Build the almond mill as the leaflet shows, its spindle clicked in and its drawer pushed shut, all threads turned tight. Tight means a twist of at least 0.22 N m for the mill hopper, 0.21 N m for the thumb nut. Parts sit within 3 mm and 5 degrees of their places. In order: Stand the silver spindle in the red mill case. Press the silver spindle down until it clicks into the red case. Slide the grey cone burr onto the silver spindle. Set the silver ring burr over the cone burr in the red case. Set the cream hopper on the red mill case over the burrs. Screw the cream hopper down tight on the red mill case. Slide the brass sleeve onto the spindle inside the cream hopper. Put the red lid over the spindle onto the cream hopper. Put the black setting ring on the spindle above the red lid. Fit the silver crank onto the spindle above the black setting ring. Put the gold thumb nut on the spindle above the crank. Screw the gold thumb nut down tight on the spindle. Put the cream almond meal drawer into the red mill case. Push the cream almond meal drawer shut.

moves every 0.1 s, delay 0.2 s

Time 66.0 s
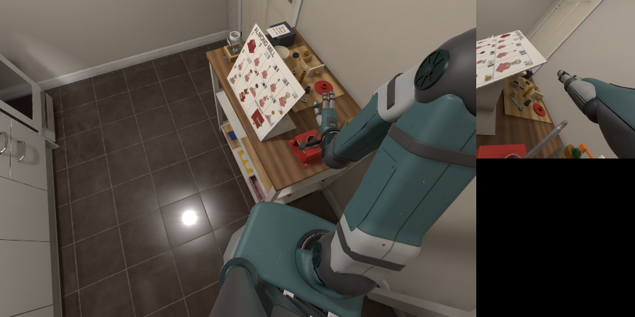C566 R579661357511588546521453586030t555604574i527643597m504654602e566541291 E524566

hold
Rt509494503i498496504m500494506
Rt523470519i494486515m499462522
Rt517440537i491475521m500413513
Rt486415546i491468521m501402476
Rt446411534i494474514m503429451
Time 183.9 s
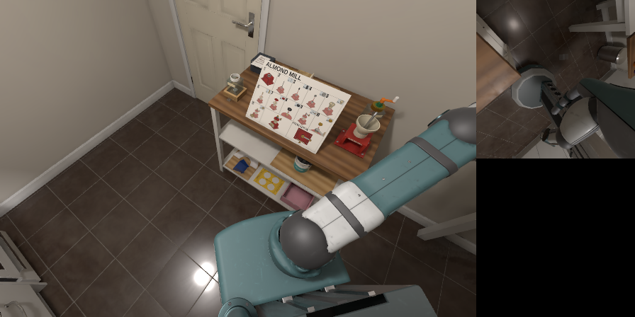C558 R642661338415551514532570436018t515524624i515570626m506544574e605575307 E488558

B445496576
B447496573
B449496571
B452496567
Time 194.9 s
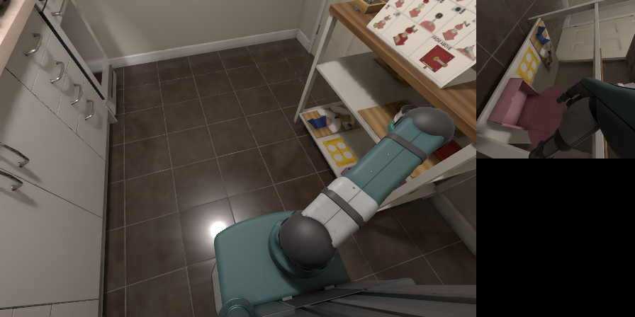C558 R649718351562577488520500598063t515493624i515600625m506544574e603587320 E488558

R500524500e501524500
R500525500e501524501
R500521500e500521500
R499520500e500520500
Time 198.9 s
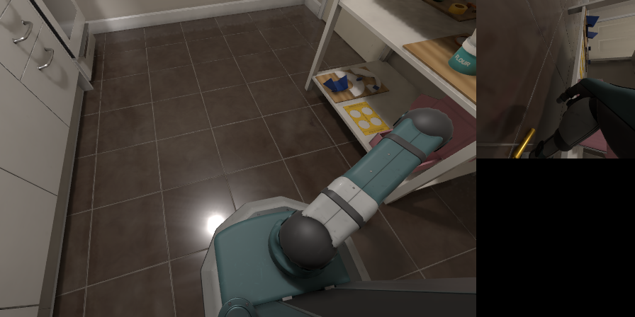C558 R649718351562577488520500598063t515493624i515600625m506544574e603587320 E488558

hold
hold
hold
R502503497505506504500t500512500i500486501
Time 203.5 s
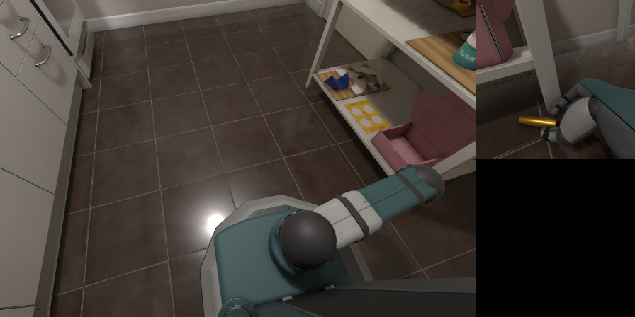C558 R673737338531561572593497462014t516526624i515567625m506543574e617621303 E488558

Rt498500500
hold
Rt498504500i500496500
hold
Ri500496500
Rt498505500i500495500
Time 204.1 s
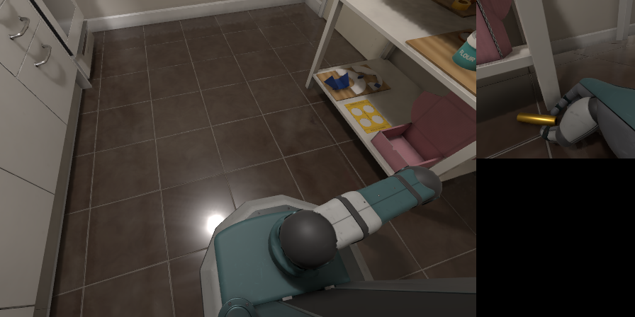C558 R673738338531561572593497462012t517527624i516565625m506543574e617622303 E488558

hold
Rt498505500i500495500
Rt498506500i500495500
Rt498503499i500498499
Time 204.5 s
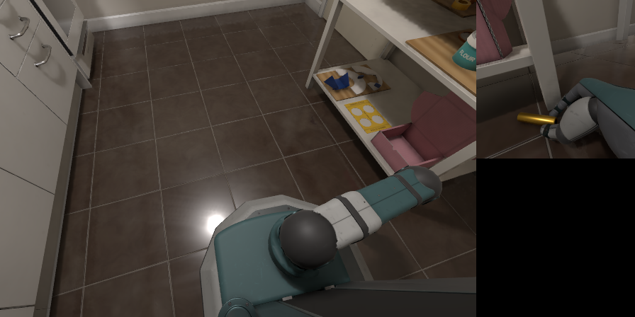C558 R673738338531561572593497462008t517529625i516561626m506543574e617622303 E488558

Rt499507498i501495498m500500498
Rt499508497i501494497m500500497
Rt498510497i501493498
Rm500500497
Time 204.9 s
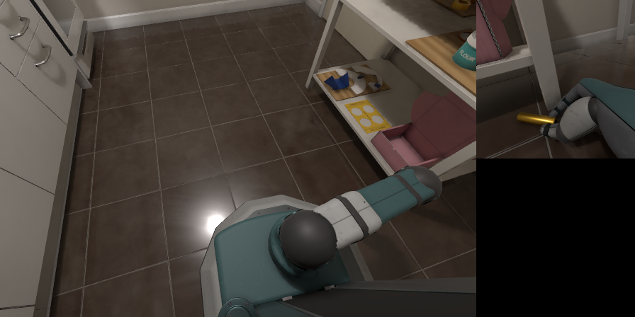C558 R673738338531561572593497462006t517530625i516559625m506544573e617622303 E488558

Rt498509498i501494499m500500497
Rm500500497
hold
Rm500500497
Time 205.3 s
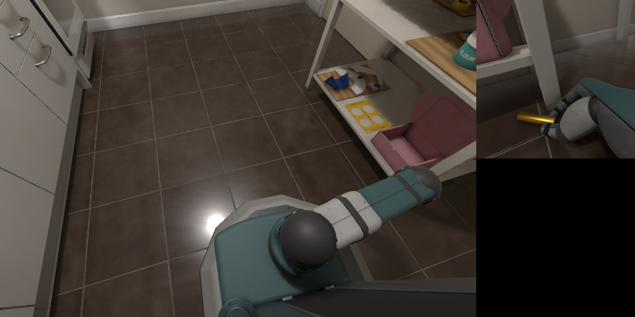C558 R673738338531561572593497462006t517531625i516559626m506544570e617622303 E488558

R499496499
R498491498
R496486497t500507498i501494498m500501498
R493484495t501505499i501496499m500500499
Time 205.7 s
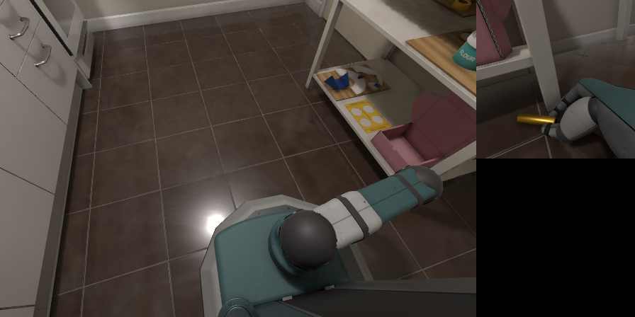C558 R672737337532561572593497462005t516531625i516559626m506544567e617622303 E488558

R491485494m500500501
R490486494
R490486494t501506499i500494498
R489486494
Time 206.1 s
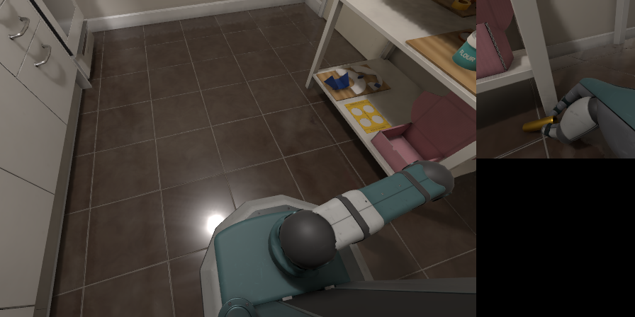C558 R668730335532562572592497462006t516531625i516560626m506544567e618613303 E488558

R490486496t502507498i501493497m500500499
R490485498t502508498i501493498
R490484500m500500498
R491484501
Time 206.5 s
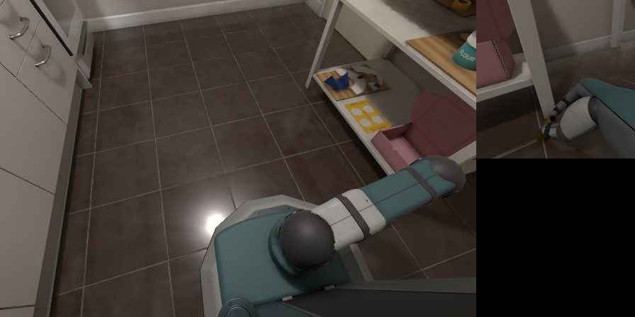C558 R664724332532562572592497462005t516531625i516559625m506544567e617607303 E488558

R491484502500499500500
R491484502
R492485502500499500500
R494489502
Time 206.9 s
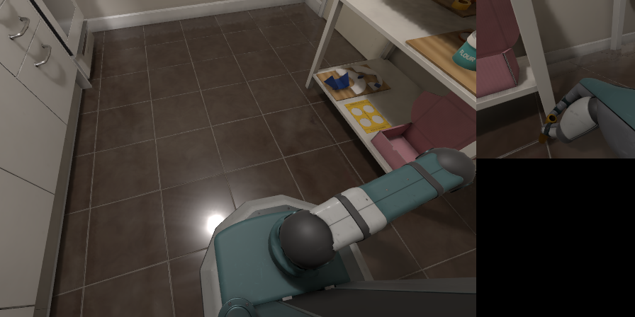C558 R660717333531562572593497463005t516531625i516559626m506544565e616600303 E488558

R496493502
hold
R500500500500500500500
hold
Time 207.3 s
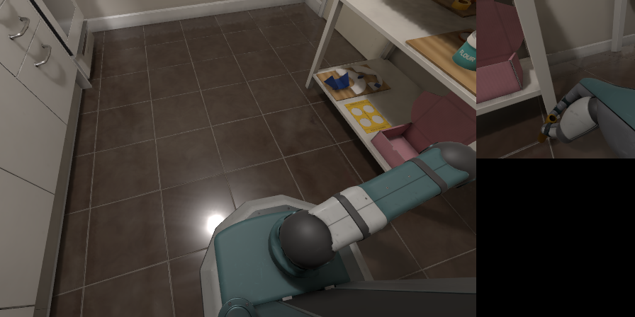C558 R658714333530562573593497464005t516531625i516559626m506544565e615596304 E488558

hold
hold
R500498501
R500496501
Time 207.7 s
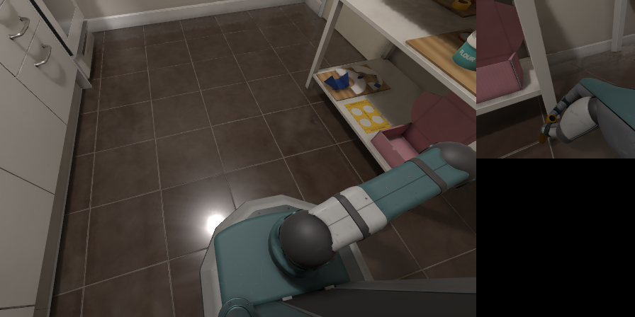C558 R658714333530562573593497464005t516531625i516559626m506544565e615597304 E488558

R500493500e500493500
R500490500e500490500
R500487500e500487500
R500484500e500484500
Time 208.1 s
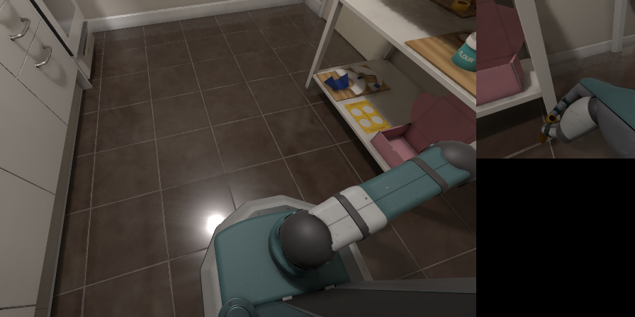C558 R658713333530562573593497464005t516531625i516559626m506544565e615596304 E488558

R500480500e500480500
R500477500e500477500
R500474500e499474500
R500476500e499476500
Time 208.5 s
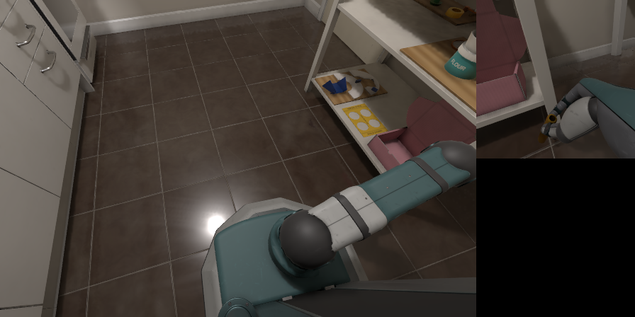C558 R658712333530562573593497464005t516531625i516559626m506544565e615595304 E488558

R500481500e500481500
R499482500e500482500
R499481500e500481500
R500481500t503508498m500500499e500482500
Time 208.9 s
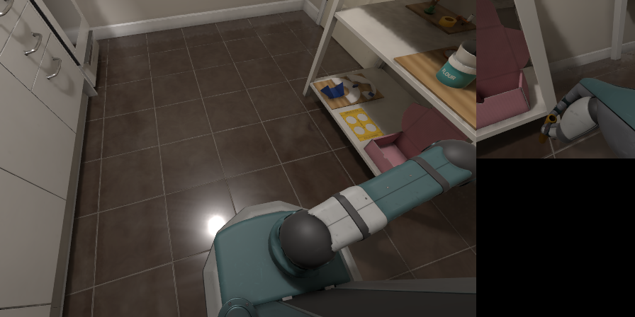C558 R658712333530562573593497464005t516531625i516559626m506544565e615594303 E488558

R500482500e500482500
R500483500e500483500
R500482500e500482500
R500481500e500482500
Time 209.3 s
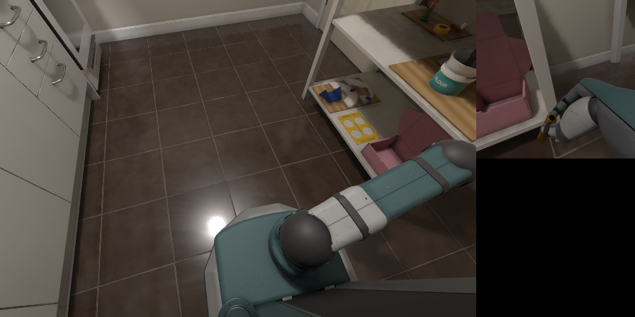C558 R658712333530562573593497464005t518531625i516559626m506544565e615594303 E488558

R500481500e500481500
R500481500t500507498e500481500
R500481501e500481500
R500481501e500481500
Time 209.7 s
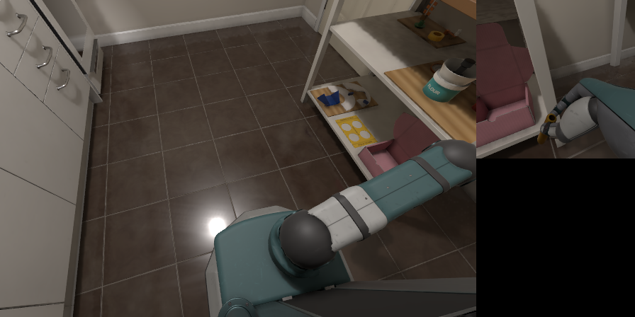C558 R658711333530562573593497464005t518531625i516559626m506544564e615594303 E488558

R500482500e500483500
R500482500e500482500
R500483500e500483500
R500484500e500484500
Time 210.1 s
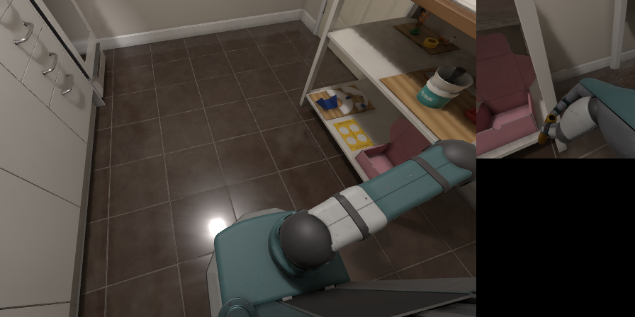C558 R658711333530562573593497464005t518531625i516559626m506544564e615595304 E488558

R500485500e500485500
R500484500e500484500
R500482500e500482500
R499481500e500481500
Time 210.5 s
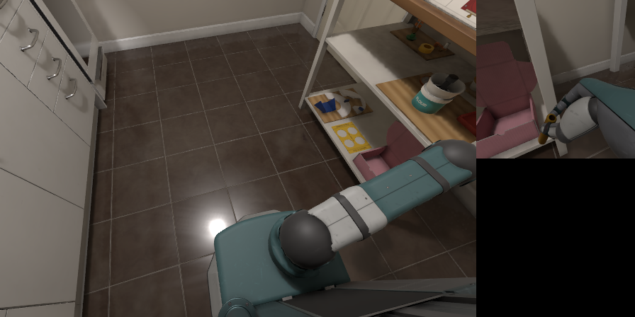C558 R658712333530562573593497464005t518531625i516559626m506544564e615594303 E488558

R499481500e500481500
R500481500e500481500
R500481500e500481500
R500482500e500482500
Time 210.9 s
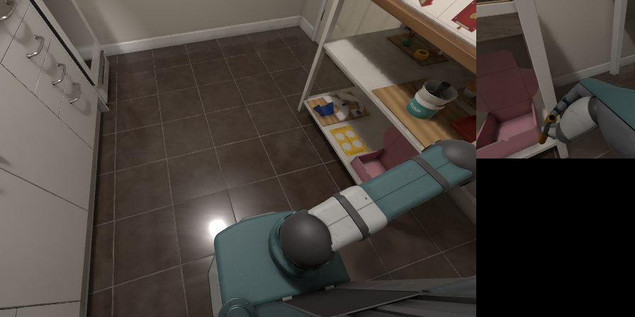C558 R658711333530562573593497464005t518531625i516559626m506544564e615594303 E488558

R500482500e500482500
R500482500e500482500
R500483500e500483500
R500483500e500484500
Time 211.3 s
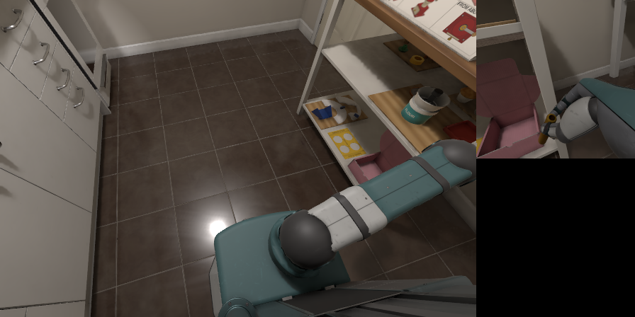C558 R658711333530562573593497464005t518531625i516559626m506544564e615595303 E488558

R500482500e500482500
R500482500e500482500
R500482501e500482500
R500483501t499507498i501492497e500483501
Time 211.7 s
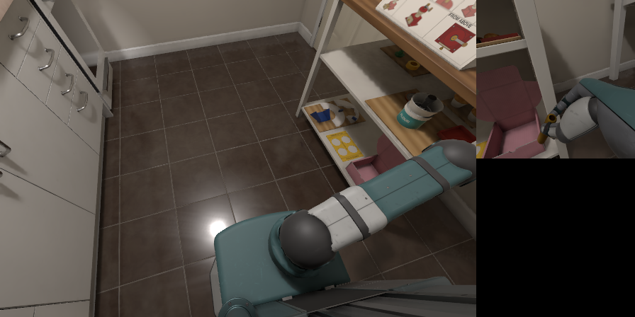C558 R658712333530562573593497464005t518531625i516559626m506544564e615594303 E488558

R500481500e500482500
R499481500e500481500
R500481500e500481500
R500482500e500482500
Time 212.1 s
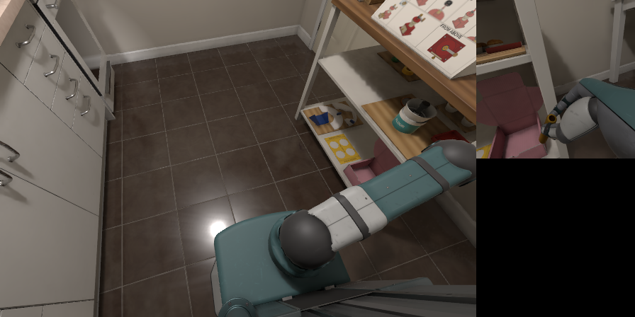C558 R658712333530562573593497464006t516531625i516559625m506544564e615594304 E488558

R500484500e501484500
R500487500e501487501
R500490500e501490501
R500494500
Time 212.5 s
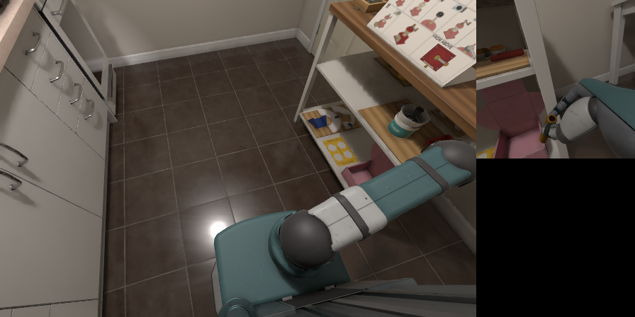C558 R658713333530562573593497464006t516531625i516559625m506544564e615596304 E488558

R500497500
Rt502508498i501494498
hold
hold
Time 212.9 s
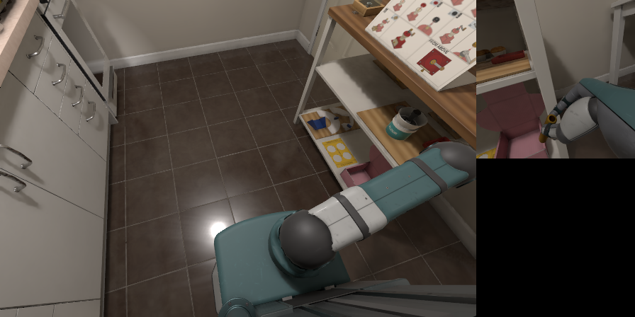C558 R658714333530562573593497464006t516531625i516559625m506544564e615596304 E488558

hold
R500497500
R500494500e500494500
R500491500e500491500
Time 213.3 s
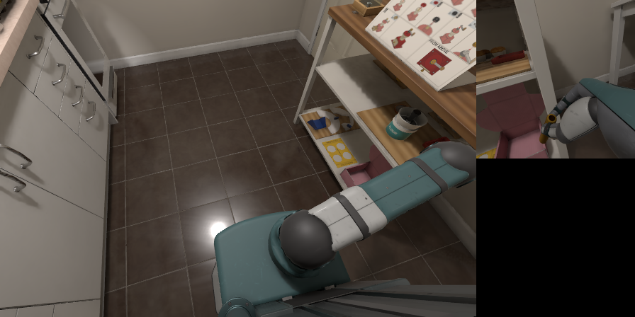C558 R658713333530562573593497464006t517531625i516559625m506544564e615596304 E488558

R500488500e500488500
R499485500e500485500
R499481500e500481500
R500478500e500479500
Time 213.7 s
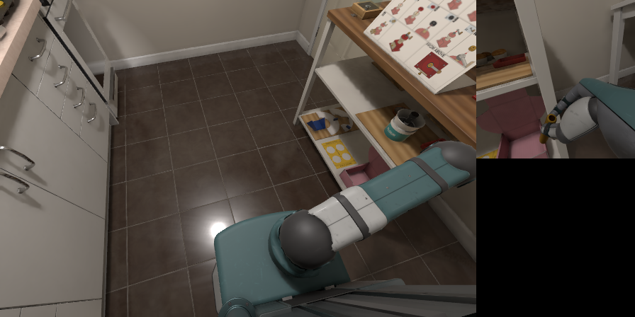C558 R658713333530562573593497464006t517531625i516559625m506544564e615597304 E488558

R500475500e499476500
R500476500e499476500
R500479500e500479500
R500479500e500479500
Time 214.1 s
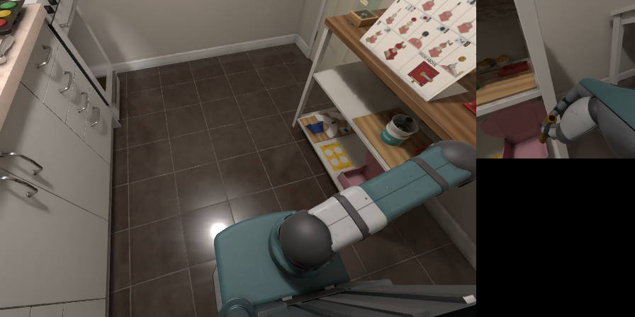C558 R658712333530562573593497464006t517531625i516559625m506544564e615595304 E488558

R500478500e500478500
R500478500e500478500
R500479500e500479500
R499479500e500479500
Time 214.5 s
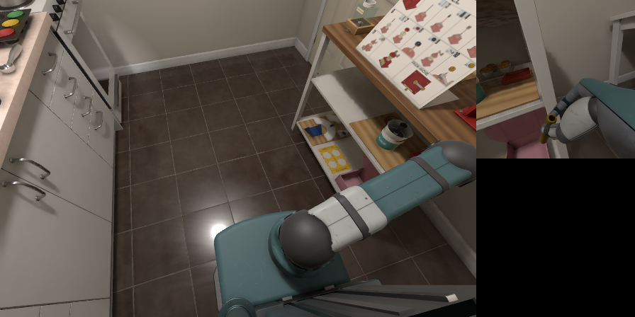C558 R658712333530562573593497464006t517531625i516559625m506544564e615595303 E488558

R499478500e500478500
R500477501e500478500
R500477501e500478500
R500477500e500477500
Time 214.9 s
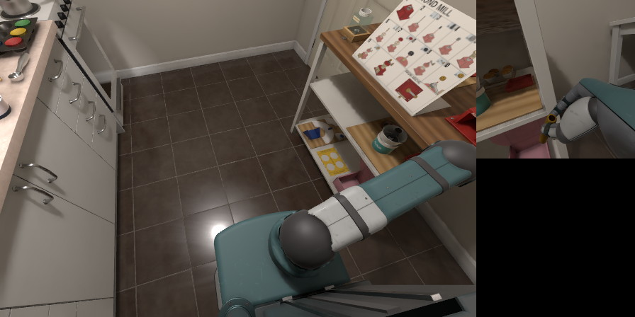C558 R658712333530562573593497464006t517531625i516559625m506544564e615595304 E488558

R500479500e500479500
R500480500e500480500
R500481500e500481500
R500480500e500480500
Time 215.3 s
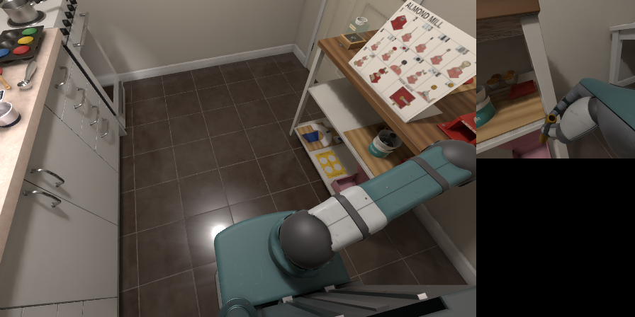C558 R658712333530562573593497464006t517531625i516559625m506544564e615596304 E488558

R500479500e500479500
R500479500e500479500
R499480500e500480500
R499480500e500481500
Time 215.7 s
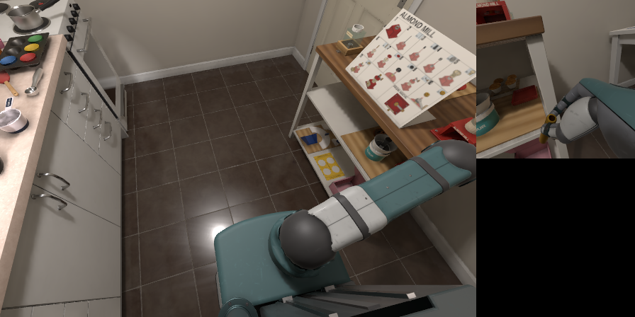C558 R658712333530562573593497464006t517531625i516559625m506544564e615595304 E488558

R500479500e500479500
R500478500e500478500
R500478500e500478500
R500478500e500479500
